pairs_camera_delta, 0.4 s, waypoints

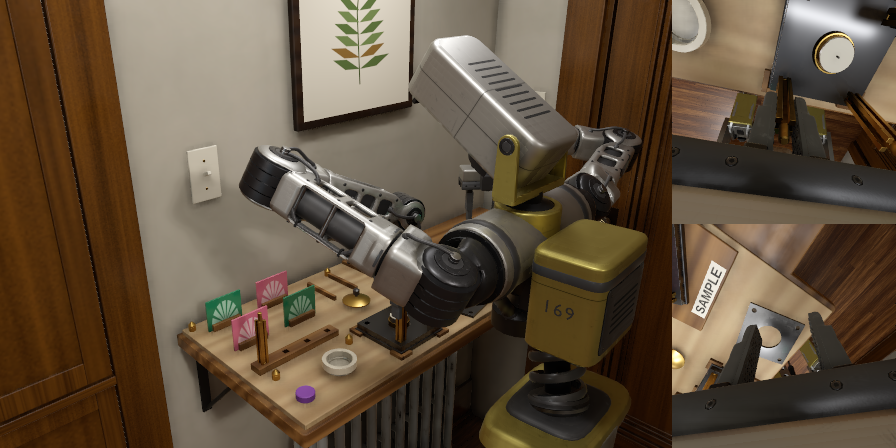R 347 -20 1420, 2 93 38, 100 -2 -1, 48. L 129 169 1172, 2 92 38, 73 -27 62, 16. Base. Camera 702, -2 -93 -37

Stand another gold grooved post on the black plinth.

L: position x=+0 y=+2 z=+1 grip=+10 | base forward=+0 left=+0 turn_left=+0.0
